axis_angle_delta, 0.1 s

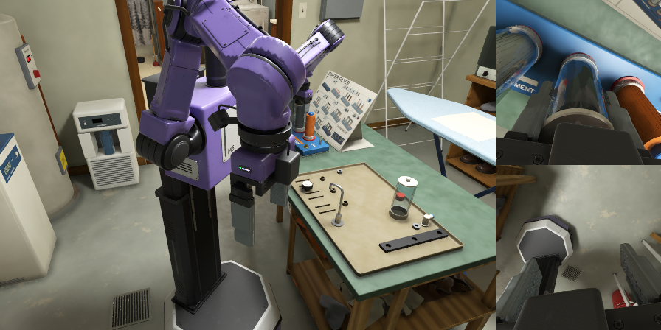R 419 -384 416, 0 0 -100, 0 -100 0, 94. L 20 683 129, 0 0 -100, 93 -37 0, 58. Base. Camera 606 -721 736, -46 72 -51, 85 53 -1

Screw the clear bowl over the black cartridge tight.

right position: 0.0 0.0 0.0
left position: 0.0 0.0 0.0; rotation: -0.01 0.00 -1.00 36.0; gripper: 5.5
base: 0.0 0.0 0.0
